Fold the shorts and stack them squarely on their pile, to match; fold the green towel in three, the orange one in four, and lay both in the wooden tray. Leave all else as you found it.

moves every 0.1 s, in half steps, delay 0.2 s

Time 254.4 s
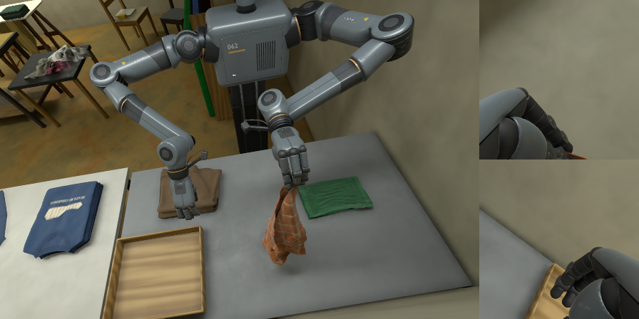C556 R445675320500600501511501401034t517521624i526572625m506572624r485572621e379604406 L518619312514566427488575565000t515458624i524449625m506448625r487452621e591585396

L499496502498500499500
hold
hold
hold
hold
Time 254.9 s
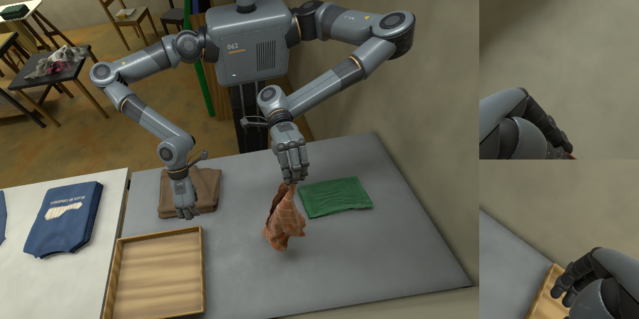C556 R445675320500600501511501401034t517521624i526572625m506572624r485572621e379604406 L517616312514564424489577563000t515458624i524449625m506448625r487452621e591584396

hold
hold
hold
hold
hold
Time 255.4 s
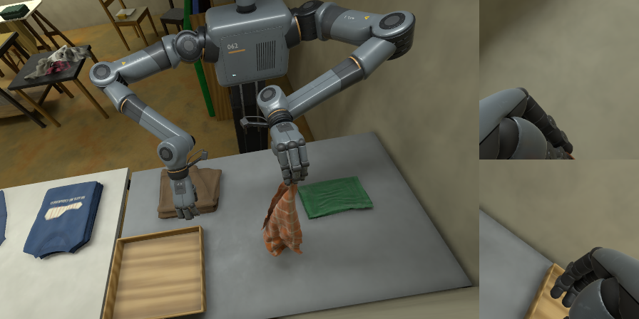C556 R445675320500600501511501401034t517521624i526572625m506572624r485572621e379604406 L517617312514564424489577563000t515458624i524449625m506448625r487452621e591584396

hold
hold
hold
hold
hold
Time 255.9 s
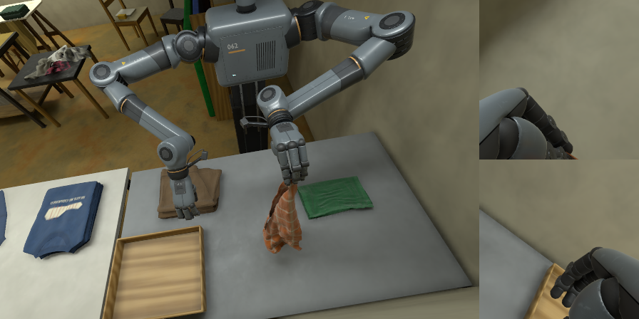C556 R445675320500600501511501401034t517521624i526572625m506572624r485572621e379604406 L517617312514564424489577563000t515458624i524449625m506448625r487452621e591584396

hold
hold
hold
hold
hold
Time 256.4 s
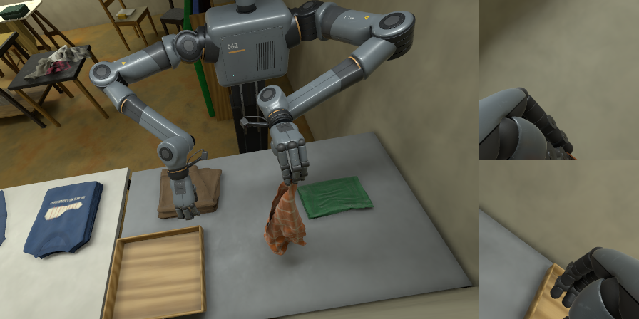C556 R445675320500600501511501401034t517521624i526572625m506572624r485572621e379604406 L517617312514564424489577563000t515458624i524449625m506448625r487452621e591584396

hold
hold
hold
hold
hold
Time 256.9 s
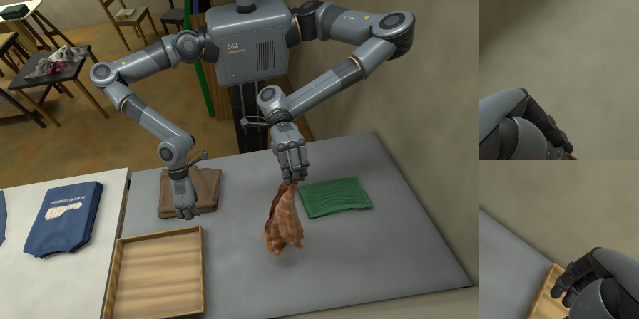C556 R445675320500600501511501401034t517521624i526572625m506572624r485572621e379604406 L517617312514564424489577563000t515458624i524449625m506448625r487452621e591584396

hold
hold
hold
hold
hold
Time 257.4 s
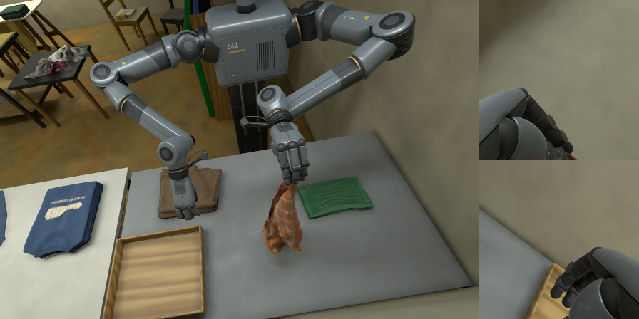C556 R445675320500600501511501401034t517521624i526572625m506572624r485572621e379604406 L517617312514564424489577563000t515458624i524449625m506448625r487452621e591584396

hold
hold
hold
hold
hold
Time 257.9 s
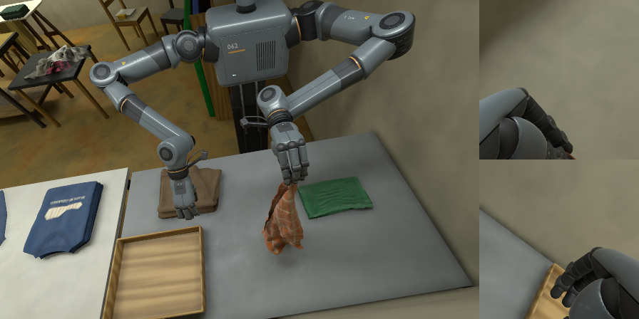C556 R445675320500600501511501401034t517521624i526572625m506572624r485572621e379604406 L517617312514564424489577563000t515458624i524449625m506448625r487452621e591584396

hold
hold
hold
hold
hold
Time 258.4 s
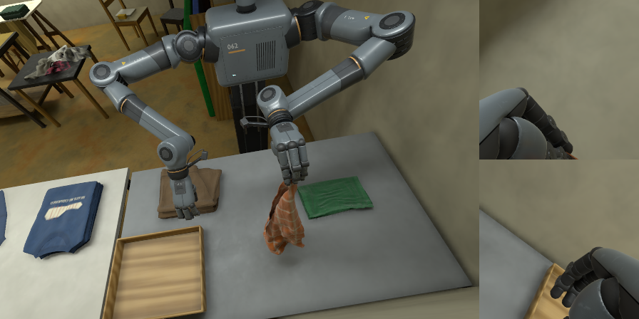C556 R445675320500600501511501401034t517521624i526572625m506572624r485572621e379604406 L517617312514564424489577563000t515458624i524449625m506448625r487452621e591584396

hold
R502500501501500498500t500497500i500503500m500503501r500503500 L502498501500502500500
R503500502500502496500t500495500i501505500m500506501r500505500 L502498501502506501500
R504500500500504493500m500505500 L502500501503510499500
R504500500501504491500 L504500500503512499500
R507502500502504489500 L504498500504514500500
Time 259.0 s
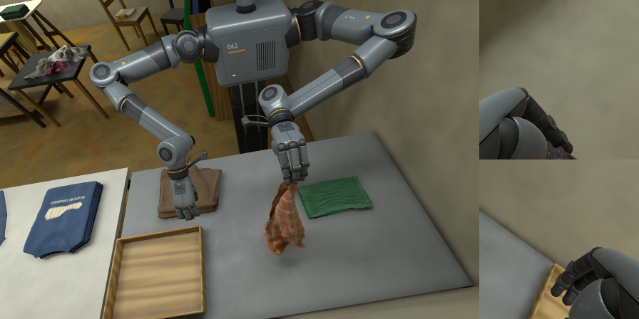C556 R446675320502600501510501401041t517518624i526576625m506576625r485576621e379604406 L517616312511565425491576564000t515458624i524449625m506448625r487452621e592584397

R507502500501504487500 L504498500505518499500e524486522
R509504501502504485500 L504498500505520499500
R506504501502506485500 L504496500505520499500
R509502501502506485500 L504498500505518499500
R509502501502506485500 L504498500503518499500
